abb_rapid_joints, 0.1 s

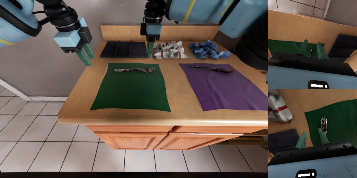R joints 145 7 -97 51 108 -99 -44, 636 -71 972, 0 0 -100, -100 2 0, 40. L joints 135 37 -74 97 91 -103 -32, 559 179 983, 21 -4 -98, 98 -5 22, 33. Torso joints 275. Base. Head 0 49. Camera 232 0 1173, 66 0 -75, 0 -100 0
T_ROB_R: MoveAbsJ [145.3,6.8,-97.0,51.1,108.3,-99.1,-44.1], vmax, fine, tool0;
T_ROB_R: g_MoveTo 40.0;
T_ROB_L: MoveAbsJ [135.4,37.1,-73.6,97.4,91.5,-103.2,-32.4], vmax, fine, tool0;
T_ROB_L: g_MoveTo 33.0;
Set_torso [275.0];
Set_base [0.0,0.0,0.0];
Set_head [0.0,48.6];

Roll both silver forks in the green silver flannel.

T_ROB_R: MoveAbsJ [145.0,6.7,-97.1,51.2,108.2,-98.8,-43.9], vmax, fine, tool0;
T_ROB_R: g_MoveTo 36.0;
T_ROB_L: MoveAbsJ [137.5,29.5,-77.6,88.0,91.9,-103.4,-33.8], vmax, fine, tool0;
T_ROB_L: g_MoveTo 30.0;
Set_base [0.1,0.0,0.0];
Set_head [0.2,48.6];
